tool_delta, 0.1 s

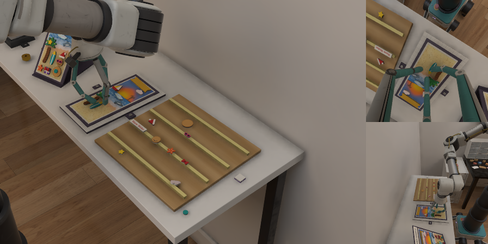R -231 889 1147, 13 99 -4, -64 12 76, 26, tips 0 -19 199, 17 10 200, -17 9 199. Base. Camera 925, 0 65 76, 100 0 0

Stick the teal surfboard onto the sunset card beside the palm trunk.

R498498506502499500500t500500500i500500500m500500500 B500500500
